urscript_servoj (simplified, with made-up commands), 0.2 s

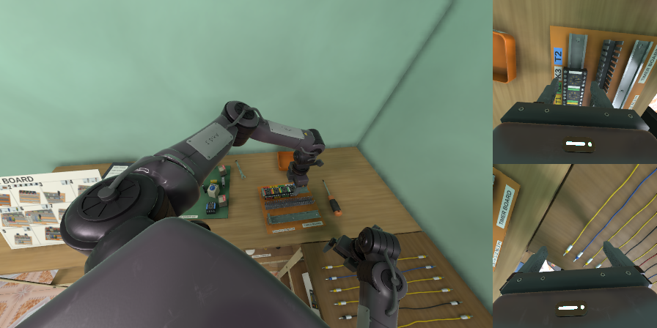R joints 0 -2 -16 103 -9 -104 25, 432 -103 59, 0 0 -100, 0 -100 0, 110. L joints 84 21 -116 58 -63 9 -88, 588 193 58, 0 0 -100, -63 -78 0, 62. Torso joints 803. Base. Head 43 48. Camera 115 54 712, 49 46 -75, 68 -73 0
right: servoj([0.0022, -0.0382, -0.2754, 1.7977, -0.1582, -1.8112, 0.4293])
right: rq_move(0)
left: servoj([1.4728, 0.3728, -2.0222, 1.0180, -1.0966, 0.1626, -1.5438])
left: rq_move(111)
set_torso([0.803])
set_base([0.000, 0.000, 0.0000])
set_head([0.7503, 0.8384])

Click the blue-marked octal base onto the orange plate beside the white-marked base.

right: servoj([0.0008, -0.0369, -0.2767, 1.7955, -0.1582, -1.8072, 0.4307])
left: servoj([1.5745, 0.5095, -2.0274, 1.2509, -1.1363, 0.1370, -1.4880])
set_torso([0.804])
set_base([0.000, 0.000, -0.0004])
